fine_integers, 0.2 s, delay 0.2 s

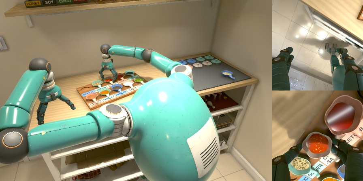R 646 -137 901, 2 2 -100, -86 -51 -3, 75, tips 0 -50 146, 12 43 147, -12 42 147. L 323 359 1056, 1 0 -100, 0 -100 0, 126, tips 0 75 145, 12 -74 147, -12 -74 147. Base. Camera -373 512 1578, 62 -56 -56, -69 -72 -4
64559,-13731,90052,-27029,15445,-149,7540,0,-4966,14553,1151,4322,14696,-1152,4244,14651,32319,35891,105565,-31381,-28,-88,12610,0,7513,14545,1152,-7406,14654,-1151,-7407,14654,0,0,0

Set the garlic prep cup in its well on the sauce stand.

64560,-13733,91225,-27026,15447,-149,9877,0,-5835,14586,1151,5676,14698,-1151,5697,14653,32318,35889,105565,-31381,-27,-89,12610,0,7513,14545,1151,-7406,14654,-1152,-7407,14654,-11,-18,-1
